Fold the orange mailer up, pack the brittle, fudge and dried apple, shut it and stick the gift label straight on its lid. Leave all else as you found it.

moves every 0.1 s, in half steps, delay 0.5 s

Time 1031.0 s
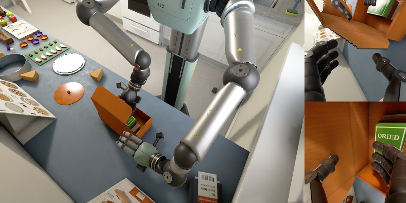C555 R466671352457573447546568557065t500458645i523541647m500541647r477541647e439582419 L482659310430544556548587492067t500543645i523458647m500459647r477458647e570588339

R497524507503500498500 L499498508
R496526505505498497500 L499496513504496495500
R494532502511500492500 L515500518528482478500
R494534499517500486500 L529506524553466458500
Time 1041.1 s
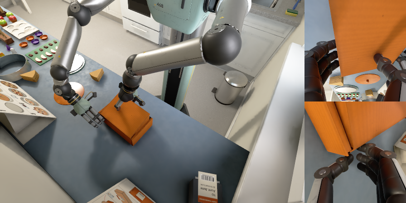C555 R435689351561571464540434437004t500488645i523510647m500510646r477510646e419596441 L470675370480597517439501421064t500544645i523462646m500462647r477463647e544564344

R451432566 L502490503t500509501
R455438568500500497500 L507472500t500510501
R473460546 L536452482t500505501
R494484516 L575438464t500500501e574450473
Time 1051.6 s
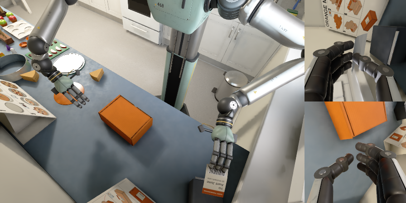C555 R418665365561570464540433437004t500488645i523510647m500510646r477510646e405581457 L564653289473532409510595530000t500503641i523489647m500490644r477488646e643582364

R513492505482476515500 L460486530502506499500
R525488507465456527500 L424478556505512497500
R529486506458444530500 L405480570508514497500e474516477
R530488508458442530500 L400488570508514497500
R529488506459442532500 L401494568507514495500
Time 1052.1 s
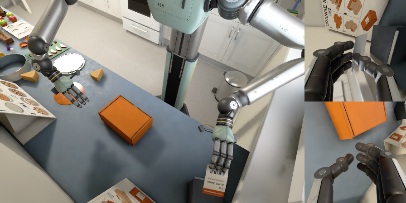C555 R418665365561570464540433437004t500488645i523510647m500510646r477510646e405581457 L565653289473532409510595530000t500503641i523489647m500490644r477488646e643582364

R528488505459442532500 L405498570509514496500
R531486505459440529500e500460490 L403498571508514497500
R532486507459438529500 L403498571508514497500
R532486507460436530500 L401500572508516497500e426552471
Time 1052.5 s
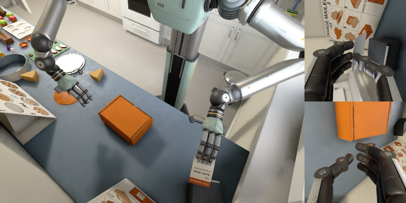C555 R423663366559574466569433473004t500488645i523510647m500510646r477510646e404575459 L548650301466536413514593533000t500503641i523489647m500490644r477488646e638586360

R531486505462438529500 L401498572506516498500e416550471
R531486505462436529500e508480490 L400500573508514497500e407552475
R527488508464440525500 L401500572508514497500e404550482
R516492506479464515500 L404502572506514498500e403544488
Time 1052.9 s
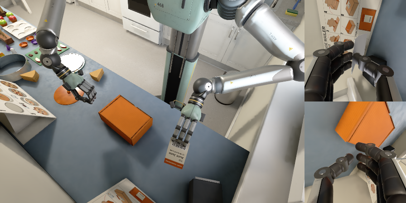C555 R430661367555577469583451527004t500488645i523510647m500510646r477510646e404567459 L527650316458542420521591537000t500503641i523489647m500490644r477488646e626596354

L401502575506516498500e402538493
R501498502500498500500 L404500572506516498500e412534501
L404500572506514498500e421538509
L404502572506514498500e432550526
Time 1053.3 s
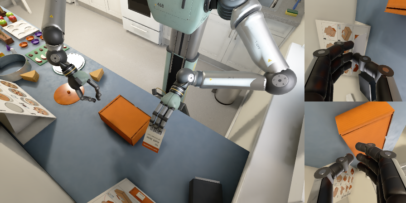C555 R436658367551581471566484573004t500488645i523510647m500510646r477510646e405561458 L505651330451548427527588540000t500503641i523489647m500490644r477488646e607607349

L412500569506514498500e447560540
L447500547504510499500e474546533
L487498519
hold
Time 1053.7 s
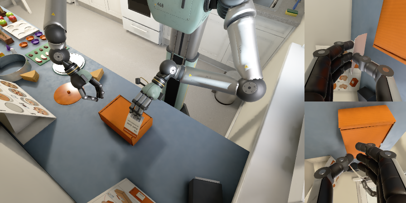C555 R438658368551581472558491581004t500488645i523510647m500510646r477510646e405560457 L483652345443552436533586540000t500503641i523489647m500490644r477488646e586615349

hold
hold
hold
R500500503 L502498506
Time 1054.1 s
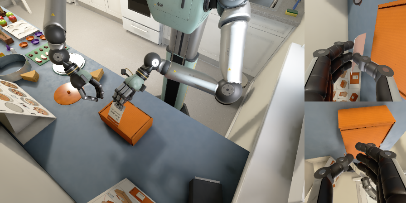C555 R437658368551581472558491581004t500488645i523510647m500510646r477510646e405560457 L467653356440555442538584540000t500503641i523489647m500490644r477488646e578622354

R498500504
L503498505
hold
L503498505
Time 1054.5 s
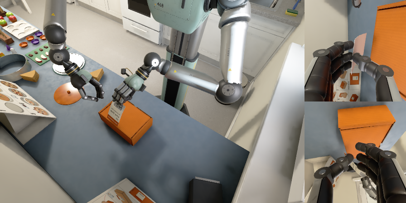C555 R438658368551581472558491581004t500488645i523510647m500510646r477510646e405560457 L468653356439555443537584540000t500503641i523489647m500490644r477488646e579622354

hold
L503508505
L504528502500498500500
L507534503500496500500
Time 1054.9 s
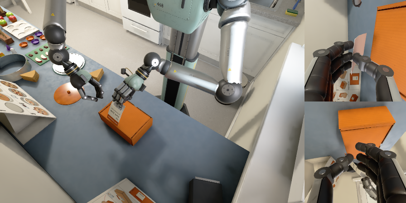C555 R437658368551581472558491581004t500488645i523510647m500510646r477510646e405560457 L468653357439555443537584540000t500503641i523489647m500490644r477488646e579622354

R503498500 L506524505
R516502488 L508520511
R544510469 L515528521
R564516455 L520532525
R566520451 L524536530
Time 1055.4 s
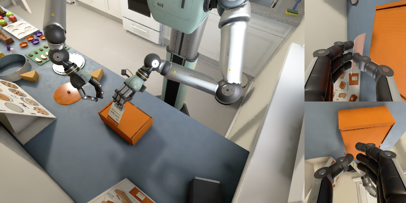C555 R437658368551581472558491581004t500488645i523510647m500510646r477510646e405560457 L468657356440555442537583541000t500503641i523489647m500490644r477488646e578623354

R567524453 L526540533
R565530457498498501500 L526542533
R566534461 L522540531e503530525
R565542467 L518534526e517538532
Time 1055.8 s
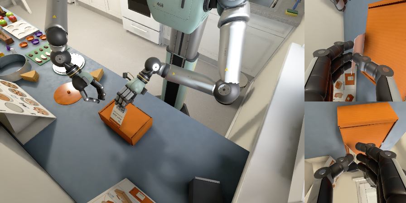C555 R443660363551581472558491581004t500488645i523510647m500510646r477510646e408562451 L470663359440555442537584541000t500503641i523489647m500490644r477488646e575623354

R550546477 L513524518e518532526
R525546490 L507510510e511514512
R504534499
R498516504
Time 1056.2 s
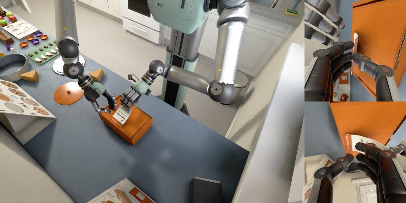C555 R457666353551581473557491581004t500488645i523510647m500510646r477510646e415569439 L475672365440555442537584541000t500503641i523489647m500490644r477488646e573627358

Ri500501501
Ri500502502
hold
Lt500498499m500504499
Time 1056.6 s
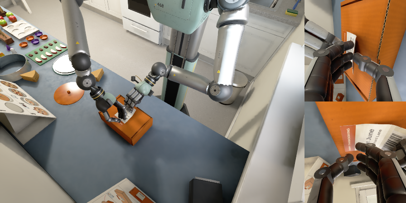C555 R466675348552581473557491581004t500488645i523509646m500510646r477510646e419575434 L477676367440555442537584541000t500503641i523489647m500490645r477488646e575631362

Ri500502503 Lt500501500m500500501e508506504
Ri500503503 Li500499500m500499500r500499500
Lt500501500
Ri500503503 Lt500501500i500498500m500499499r500498500
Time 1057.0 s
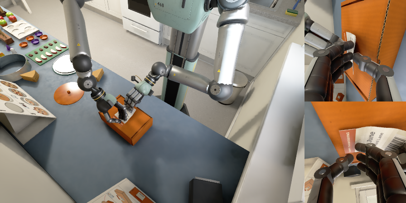C555 R466675348552581473557491581004t500488645i523509645m500510646r477510646e420575434 L477676368440555442537584541000t500504641i523489647m500490645r477488646e575631362

Lt500501500i500498500m500498500r500498500
Ri500504503 Lt500506500i500494500m500495500r500495500
Lt500513502i500494500m500493501r500495500
Ri500504503 Lt500517503m500494501
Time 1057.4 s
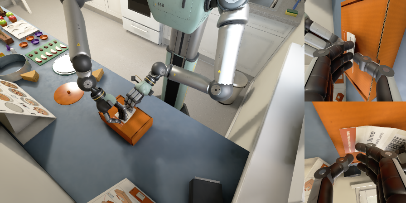C555 R465675348551581473558491581004t500488645i523509646m500510646r477510646e420575434 L477676368440555442537584541000t500505641i523488647m500489645r477488646e576632362

Lt500516503i500498500m500497501
Lt500513503m500499501r500499500
Lt500509502m500500501
Ri500505503 L502500503e505504504
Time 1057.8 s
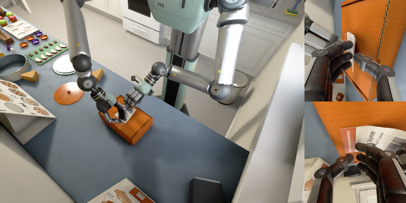C555 R465675348551581473558491581004t500488645i523509646m500510646r477510646e420575434 L477676368440555442537584541005t500508641i523484647m500485645r477485646e576632362

Lt500505501e511510509
L506502508t500504501
L510504515t500503501e510518517
Ri500505503 L520500528e521532537
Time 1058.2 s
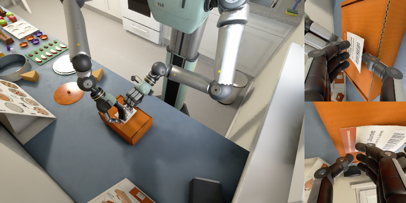C555 R465675348551581473558491581004t500488645i523509646m500510646r477510646e420575434 L477676368440554442537584541025t500523645i523481647m500481646r477482646e576632362

L531494544t500503501e543558575
R500512507 L540486540502502499500t500502501e569562594
R500500507i500504503 L559474505502510499500t500501501e618518549
R499488506501500502500 L574460463498518501500t500497500e658450484
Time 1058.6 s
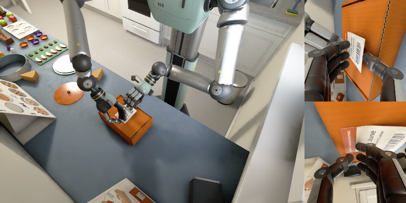C555 R465675348551581473558491581004t500488645i523510646m500510646r477510646e420575434 L478675368440554441536584540025t500524645i523481647m500481647r477482647e578634365

R496486501506502523500i500504503 L576458444498524501500t500496499e660394439
R492492499513504547500i500499499 L573464444498524501500t500496499e643358419
R490502500518506563500i500496498 L571470445501524502500
R487504499520508574500i500496497 L575472437501526502500
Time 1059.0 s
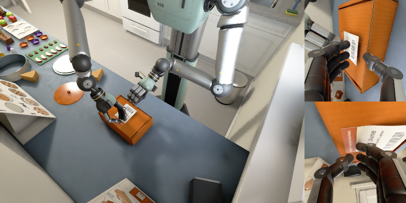C555 R465675348551581472558491581004t500488645i523509646m500510646r477510646e419575434 L485674375439556444538583541026t500525646i523481647m500481647r477482647e594643379

R486506500521508571500e623486418 L581476431500530500500
R490514502513506547500e591510445 L583478424500530500500
R495524503 L574480428503528500500
R493516505 L540486460
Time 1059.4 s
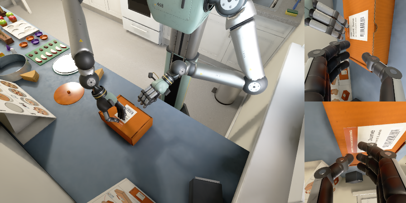C555 R463674348532592478560498580004t500488645i523513649m500510646r477510646e428565426 L499666364431555453544583533023t500521645i523481647m500481647r477482647e624617365

R493504505 L512494486
R493494505r500502501 L499500498500502500500
R501482509i500502501m500502501
R524482530i500501501m500501501
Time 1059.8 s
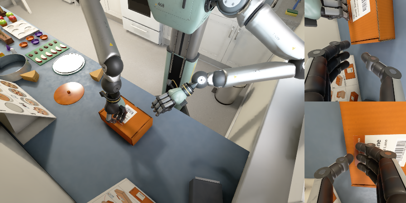C555 R461677348492599490562513577004t500488645i523510646m500510646r477510646e444564415 L516660348423555468550584523022t500521645i523481647m500481647r477482647e642585364

R537492550
R528510539
R508520514 L499498506
R498518504
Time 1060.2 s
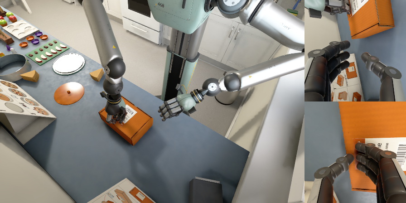C555 R460677348492599490562513577004t500488645i523509646m500509646r477509646e444563415 L520659344421555473551583522022t500521645i523481647m500481647r477482647e643582365

R498504501
R498492501
R502482506m500501500
R517482527
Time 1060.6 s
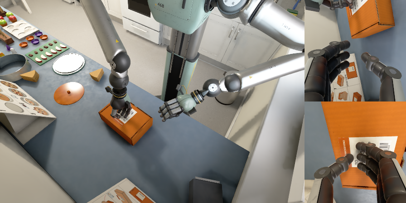C555 R466677355491599489562514577005t500488645i523510647m500510647r477510647e442563416 L520659344421555473551584522022t500521645i523481647m500481647r477482647e643582365

R529492545
R523510533
R509522513 L501498504
R500518503
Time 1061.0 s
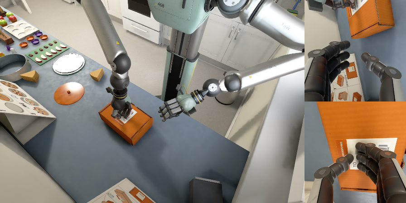C555 R466677355492599490562513577004t500488645i523510647m500510647r477510646e442562416 L520659344421555473551583522022t500521645i523481647m500481647r477482647e643582365

R498504501
R498490501i500501500
R502480506
R517482525e501482502
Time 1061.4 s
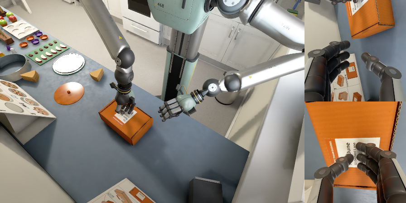C555 R470677361491599489562514577005t500488645i523510647m500510646r477510647e440563417 L520659344421555473551584522022t500521645i523481647m500481647r477482647e643582365

R528492539
R521510529
R506522513
R498518504
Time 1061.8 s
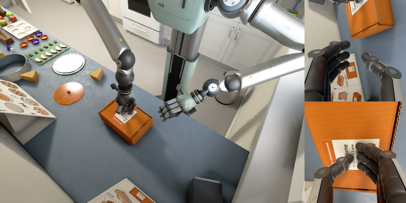C555 R470677361492599490562513577004t500488645i523510647m500510646r477510646e440561417 L520659344421555473551583522022t500521645i523481647m500481647r477482647e643582365

R498504501
R498490501
R498480501
R500482503
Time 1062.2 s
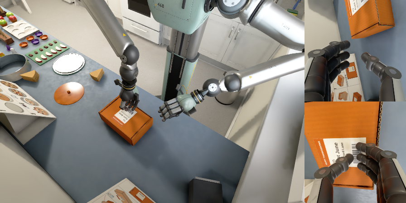C555 R475677366491599489562514577004t500488645i523510647m500510646r477510647e440562417 L520659344421555473551584522022t500521645i523481647m500481647r477482647e643582365

R501492504
hold
hold
hold
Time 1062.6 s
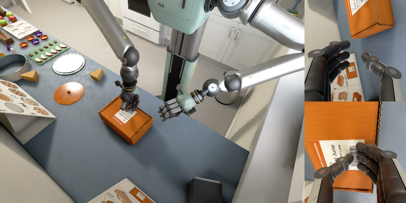C555 R475677366492599490562513577004t500488645i523510646m500510646r477510646e440561418 L520659344421555473551583522022t500521645i523481647m500481647r477482647e643582365

hold
R498498504 L497498502
L496498501
hold
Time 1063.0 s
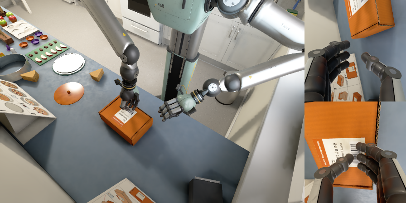C555 R475676366492599490562513577005t500488645i523510646m500510646r477510647e440560418 L520659344421555473551583522022t500521645i523481647m500481647r477482647e643582365

hold
R496492505i500501500m500501500 Lr500499500
R484456512t500496500i500504500m500504500r500504500 Lt500503500i500496500m500496500r500496500
R466420524t500493500i500508500m500508500r500508500 Lt500507500i500493500m500493500r500492500
R444418542t500490500i500510500m500510500r500510500e450434550 Lt500510500i500490500m500490500r500490500
R427436559t500488500i500511500m500511500r500511500 Lt500512500i500489500m500489500r500489500
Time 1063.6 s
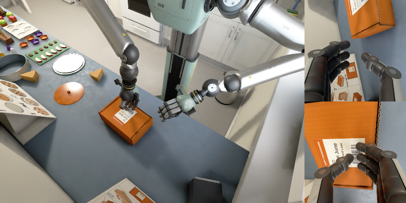C555 R474676366492599490562513577005t500488645i523510646m500510646r477510647e440560418 L519659344421555473551583522022t500521645i523481647m500481647r477482647e643583364

R417456566t500488500i500512500m500512500r500512500 Lt500512500i500488500m500488500r500489500
R411468568t500487500i500512500m500512500r500512500 Lt500512500i500488500m500488500r500488500
R408476570t500488500i500512500m500512500r500512500 Lt500510500i500491500m500491500r500491500
R412482569t500488500i500511500m500512500r500512500e444482584 Lr500494500
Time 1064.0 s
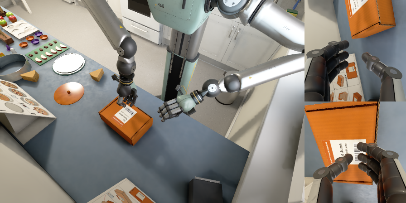C555 R469664369492599489562514577014t500484645i523515646m500515646r477515646e432550425 L519659344421555473551584522030t500524645i523477647m500477647r477477647e643583364

R410488571t500489500i500510500m500510500r500510500e444494591
R418492565e443524592
R448496544502500499500e461530562 Lm500499500
R480498517e486514522
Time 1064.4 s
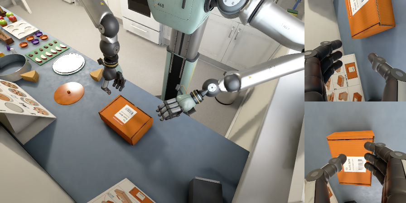C555 R451655383492599489562514577041t500470645i523529647m500529646r477529647e417543443 L519659344421555473551583522057t500538645i523463647m500463647r477463647e643583364

R498498501
hold
hold
hold
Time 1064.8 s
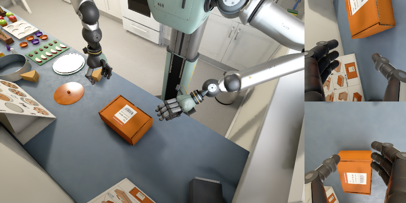C555 R433653397492599489562514577063t500459645i523540647m500540646r477540647e406545461 L519659344421555473551583522065t500542645i523460647m500460647r477459647e643582364

hold
L501498504
hold
hold
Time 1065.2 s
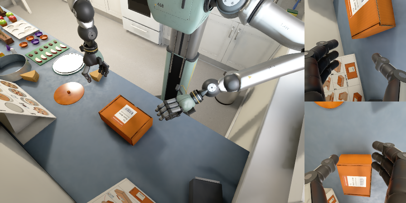C555 R432653398492599490562513578065t500458645i523541647m500540646r477540647e406546462 L519659344421555473551583522066t500542645i523460647m500459647r477459647e643583364

hold
hold
hold
hold
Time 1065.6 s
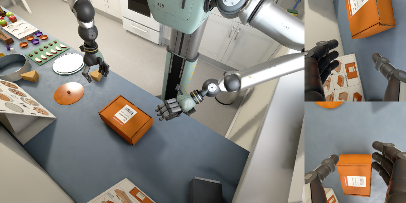C555 R432653398492599490562513578065t500458645i523541647m500540646r477540647e406545462 L519659344421555473551583522066t500542645i523460647m500459647r477459647e643582364

hold
hold
hold
hold
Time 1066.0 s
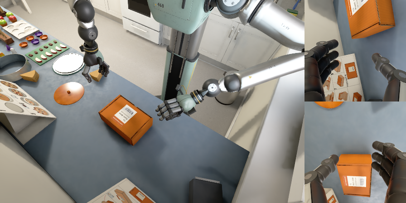C555 R432653398492599490562513578065t500458645i523541647m500540646r477540647e406545462 L519659344421555473551583522066t500542645i523460647m500459647r477459647e643582364

hold
hold
hold
hold
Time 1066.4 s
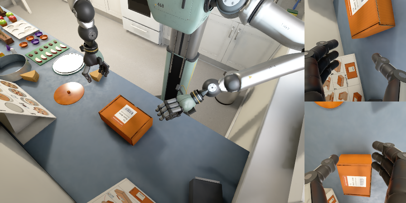C555 R432653398492599490562513578065t500458645i523541647m500540646r477540647e406545462 L519659344421555473551583522066t500542645i523460647m500459647r477459647e643582364

hold
hold
hold
hold
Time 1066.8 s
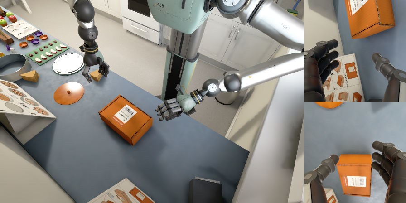C555 R432653398492599490562513578065t500458645i523541647m500540646r477540647e406545462 L519659344421555473551583522066t500542645i523460647m500459647r477459647e643582364

done
